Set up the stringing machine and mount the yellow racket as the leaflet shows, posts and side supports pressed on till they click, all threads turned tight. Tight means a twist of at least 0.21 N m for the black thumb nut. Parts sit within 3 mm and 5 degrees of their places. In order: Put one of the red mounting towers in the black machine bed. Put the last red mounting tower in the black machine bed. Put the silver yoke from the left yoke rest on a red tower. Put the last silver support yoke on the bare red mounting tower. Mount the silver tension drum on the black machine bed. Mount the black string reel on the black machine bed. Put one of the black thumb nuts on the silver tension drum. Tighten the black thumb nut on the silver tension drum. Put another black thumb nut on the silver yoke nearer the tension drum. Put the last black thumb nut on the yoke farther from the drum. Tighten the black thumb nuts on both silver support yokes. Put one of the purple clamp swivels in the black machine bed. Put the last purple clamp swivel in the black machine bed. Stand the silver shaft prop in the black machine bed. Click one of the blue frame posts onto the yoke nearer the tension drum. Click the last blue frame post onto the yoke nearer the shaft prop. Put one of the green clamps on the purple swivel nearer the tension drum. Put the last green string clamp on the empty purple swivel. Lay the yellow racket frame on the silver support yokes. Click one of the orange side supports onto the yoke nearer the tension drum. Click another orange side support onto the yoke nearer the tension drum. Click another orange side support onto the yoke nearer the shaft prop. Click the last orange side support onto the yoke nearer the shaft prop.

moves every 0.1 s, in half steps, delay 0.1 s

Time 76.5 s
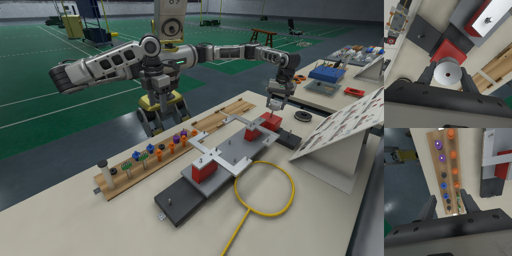C536 R468583393500600500572500431057e401553385 L601605433499600499408499539056e584556503

hold
L498500500
L498504502e500494504
L498506504
L500506504500500498500
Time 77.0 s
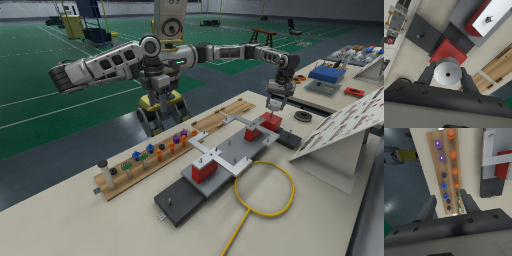C536 R468583393500600500572500431057e401553385 L601606434499600500408499539056e584556504

L500508502
L498510502
L500510502
L500510500
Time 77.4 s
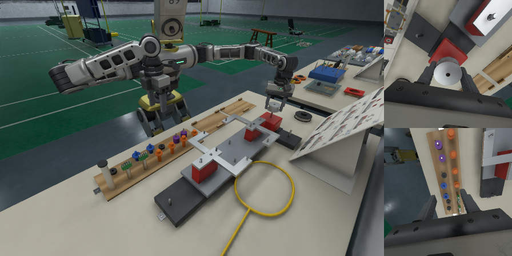C536 R468583393500600501572500431057e401553385 L600608434500600499408500539056e585556505

L500510500
L500510500
L500510500
L500510500
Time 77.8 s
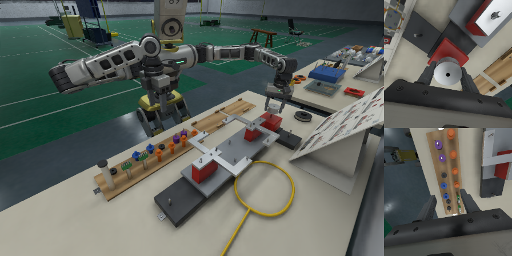C536 R468583393500600500572500431057e401553385 L600611434500600500408500539056e585557505

L500510500
L500510500
L500510500
L500510500
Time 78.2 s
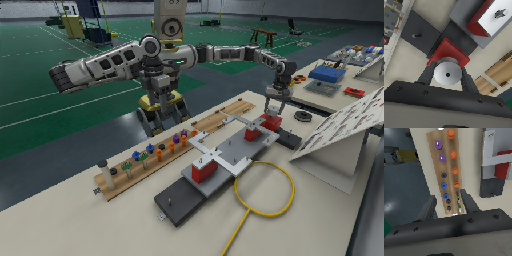C536 R468583393500600500572500431057e401553385 L601613434500600499408500539056e585559505

L500510500
L500510500
L500508500
L500508500
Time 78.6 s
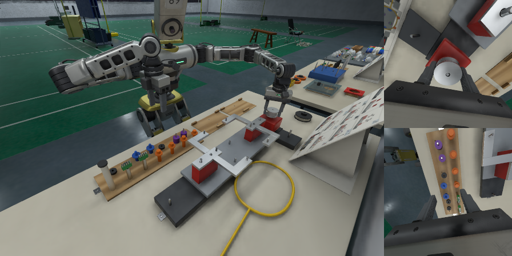C536 R468583393500600500572500431057e401553385 L601615434500600499408500539056e585560505

L500510500
L500512500
L500510500
L498510500
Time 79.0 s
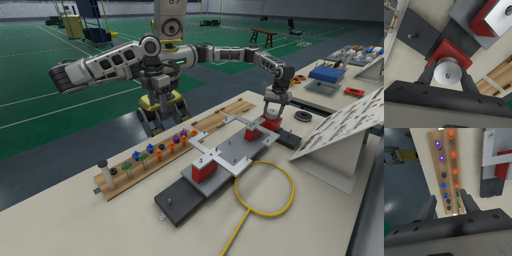C536 R468583393500600500572500431057e401553385 L601618434500600499408500539056e585560505

L498510500
hold
hold
L500500500
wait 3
L500500500500500500524
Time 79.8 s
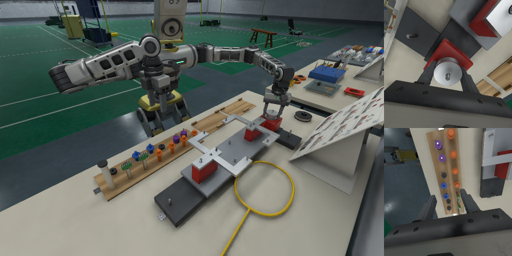C536 R468583393500600501572500431057e401553385 L600619434500600500408500539056e585561505

hold
hold
hold
L500490500
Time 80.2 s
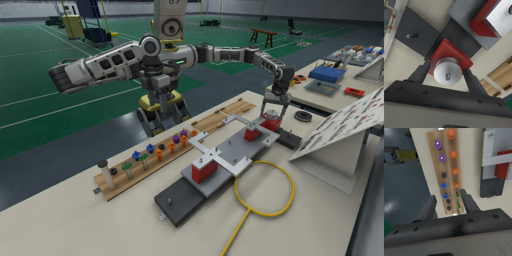C536 R468583393500600500572500431057e401553385 L600619434500600500408500539080e585561505

L500466500
L494444506500504500500
L483432525500512500500
L470430546500520500500
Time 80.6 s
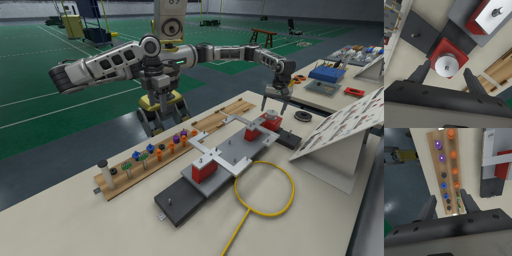C536 R468583393500600501572500431057e401553385 L599610435500600499409500541080e585558506

L457440564502524500500
L448454579502524500500
L444460585500526500500
L442462585500526502500
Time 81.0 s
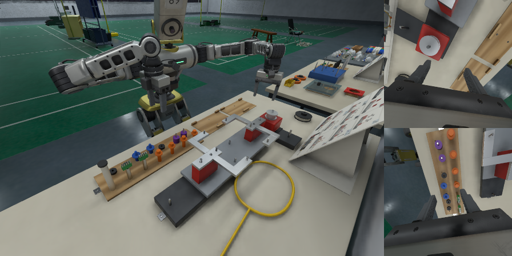C536 R468583393500600501572500431057e401553385 L590598450501600499418501557080e587553520

L442464585502526502500
L442464585502526502500e492494573
L444464585502526502500e488492571
L448466579502524500500
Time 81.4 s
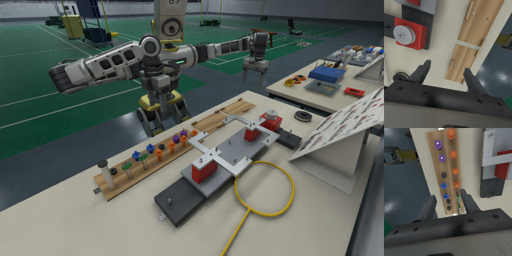C536 R468583393500600501572500431057e401553385 L576588472501600499433501574080e586552541

L455474564502518500500
L468482546502514502500
L487490521
L496498504
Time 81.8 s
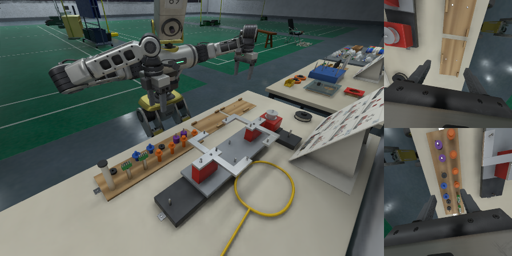C536 R468583393500600501572500431057e401553385 L569584482501600499441501581080e584552548

hold
hold
B501500497
B503500485
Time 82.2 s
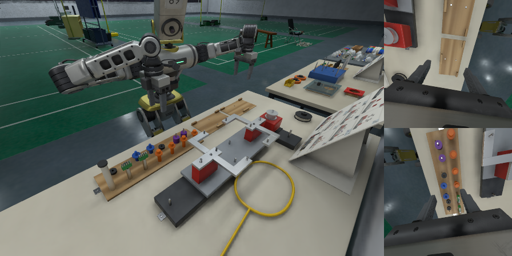C536 R468583393500600500572500430057e401553385 L569584482500600500441500581080e584552548

B507500468
R498500498 L500500498 B511500452
B513499444
L500500498 B513499444
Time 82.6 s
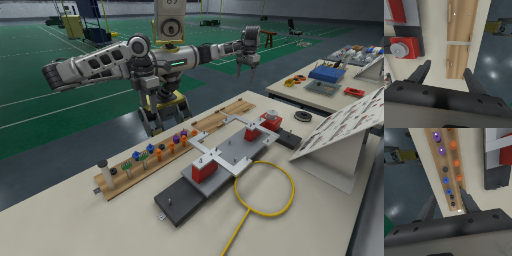C536 R456583390500600500562500421057e388553392 L568584464500600500452500588080e592552528

R498500500 B511499451
B508500465
B504500484
R504500502 L502500504
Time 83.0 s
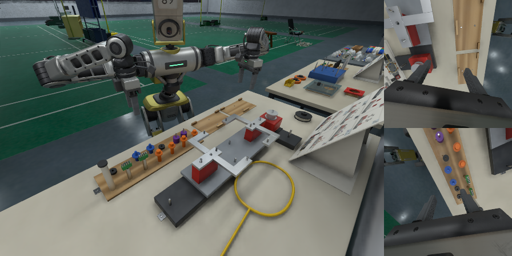C536 R446583388500600501553500415057e379553398 L566584450500600500462500593080e597552511

hold
hold
hold
L528510505502500498474
